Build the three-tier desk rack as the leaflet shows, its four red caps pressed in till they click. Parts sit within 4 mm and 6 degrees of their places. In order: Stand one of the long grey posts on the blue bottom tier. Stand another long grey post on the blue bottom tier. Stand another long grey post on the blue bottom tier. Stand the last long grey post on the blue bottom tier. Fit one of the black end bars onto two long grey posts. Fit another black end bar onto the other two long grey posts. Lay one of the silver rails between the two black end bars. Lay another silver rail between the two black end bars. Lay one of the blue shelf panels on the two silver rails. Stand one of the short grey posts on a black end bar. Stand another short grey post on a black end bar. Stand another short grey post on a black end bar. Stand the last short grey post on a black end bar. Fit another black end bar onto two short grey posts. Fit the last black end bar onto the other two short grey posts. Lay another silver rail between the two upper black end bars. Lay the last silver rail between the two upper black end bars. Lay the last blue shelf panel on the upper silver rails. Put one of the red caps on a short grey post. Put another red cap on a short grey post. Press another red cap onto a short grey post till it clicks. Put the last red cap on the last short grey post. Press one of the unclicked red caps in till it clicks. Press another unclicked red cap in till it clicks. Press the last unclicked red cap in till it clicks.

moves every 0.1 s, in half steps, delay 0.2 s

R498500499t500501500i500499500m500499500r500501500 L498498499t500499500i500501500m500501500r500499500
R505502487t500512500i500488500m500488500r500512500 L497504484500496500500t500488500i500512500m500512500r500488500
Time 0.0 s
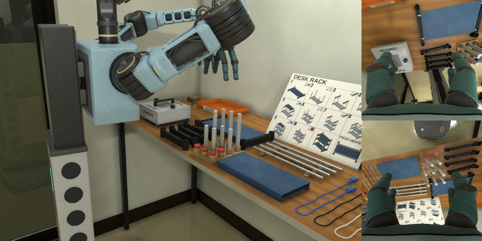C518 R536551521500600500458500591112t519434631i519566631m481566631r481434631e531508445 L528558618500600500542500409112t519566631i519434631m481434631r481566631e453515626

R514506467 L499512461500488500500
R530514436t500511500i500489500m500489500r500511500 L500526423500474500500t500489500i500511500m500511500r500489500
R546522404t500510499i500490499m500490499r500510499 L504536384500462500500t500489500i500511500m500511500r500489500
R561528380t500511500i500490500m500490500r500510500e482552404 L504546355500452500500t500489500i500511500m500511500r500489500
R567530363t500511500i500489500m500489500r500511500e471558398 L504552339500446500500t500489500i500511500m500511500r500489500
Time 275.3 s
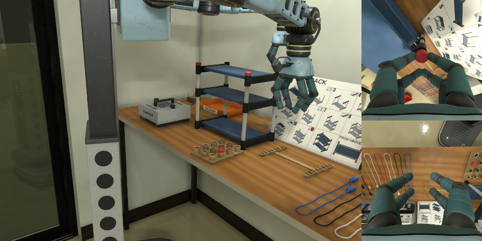C518 R579562464500600500443500582032t519476631i519524631m481524631r481476631e524487415 L601552572498600500600502495018t519517630i519483630m481495627r481505627e531493602

L497514501
L497514501
L495516502
L495516502
L495516502
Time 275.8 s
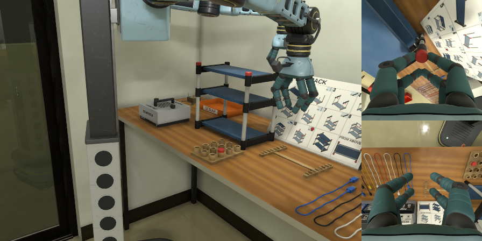C518 R579562464500600500443500582032t519476631i519524631m481524631r481476631e524487415 L601555572498600500600502495018t519517630i519483630m481495627r481505627e531495601

L497518503
L497522503
L499524504
L499500502500500500500t500474486m500528479r500472479
L499500504
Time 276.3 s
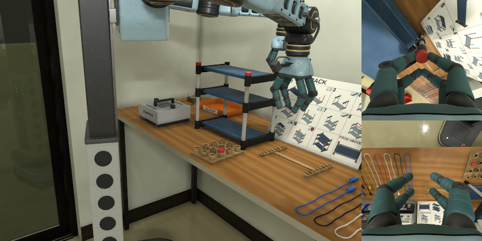C518 R579562464500600500443500582032t519476631i519524631m481524631r481476631e524487415 L601556572498600500600502495017t519517630i519483630m481495627r481505627e531495600

hold
L499502504497500501500
hold
hold
hold
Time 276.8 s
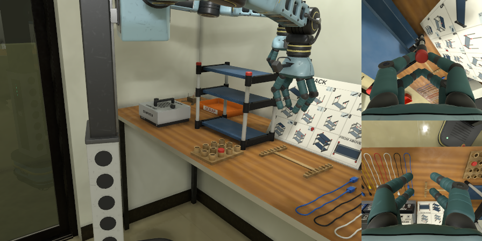C518 R579562464500600500443500582032t519476631i519524631m481524631r481476631e524487415 L601556572498600501600502495017t519517629i519483630m481495627r481505627e531495600

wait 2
L497500503t500486494i500522490m500516491r500485491
Lt500501500i500501500m500499500r500499500
L495498502t500502500i500498500m500498500r500502500
L495494502t500504500i500496500m500496500r500504500
L493476502t500506500i500493500m500489501r500512501
L487460495t500508501i500492501m500486503r500514503
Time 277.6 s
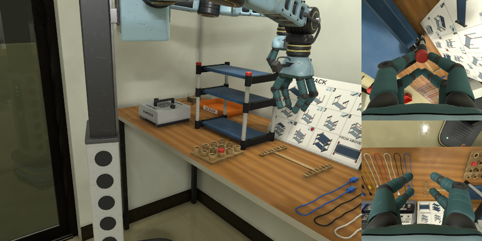C518 R579562464500600500443500582032t519476631i519524631m481524631r481476631e524487415 L601556572498600500600502495021t519519630i519481630m481493628r481506628e531495600

L457450471500494500500t500504501i500496501m500487503r500513503
L423454442500490500500t500501501m500490502r500509502
L393466420500486500500m500494501r500506501
L375478405499484497500r500504501
L366490400498484499500
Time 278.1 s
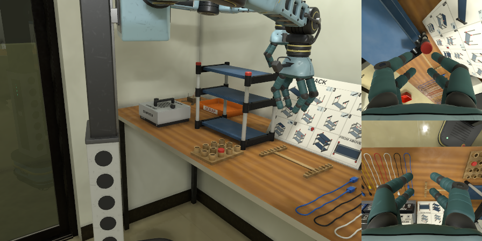C518 R579562464500600500443500582032t519476631i519524631m481524631r481476631e524487415 L597550568498600500600502497035t519526631i519474631m481479630r481521630e530493605

L363498397498484499500
L363510397500484500500
L369528399500484500500
L389566414499486502500
L412606433499490502500
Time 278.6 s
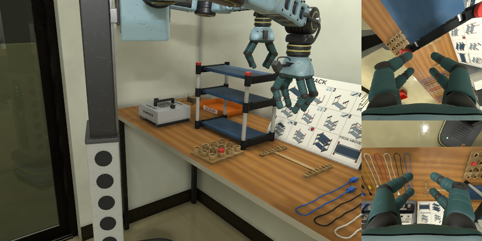C518 R579562464500600500443500582032t519476631i519524631m481524631r481476631e524487415 L573548549500600500600500507034t519525631i519475631m481476631r481525631e528495611

L433636450497492501500
L443650458498494499500
L448654462498494499500
L448656462498494499500
L448656462498494499500
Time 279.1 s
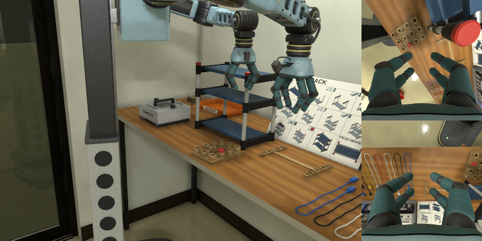C518 R579562464500600500443500582032t519476631i519524631m481524631r481476631e524487415 L556567535500600501599500515034t519525631i519475631m481476631r481525631e527505606

L450656462498494499500
L453648466499494497500
L456636469
L464610476499496497500
L473582481
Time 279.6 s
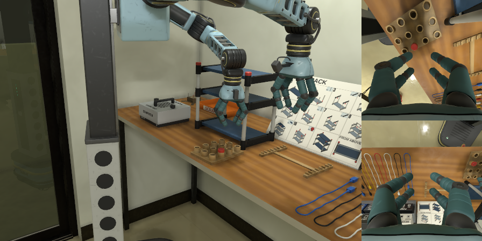C518 R579562464500600500443500582032t519476631i519524631m481524631r481476631e524487415 L547598527500600500598500519034t519525631i519475631m481476631r481525631e523520596

L483550489
hold
hold
hold
hold
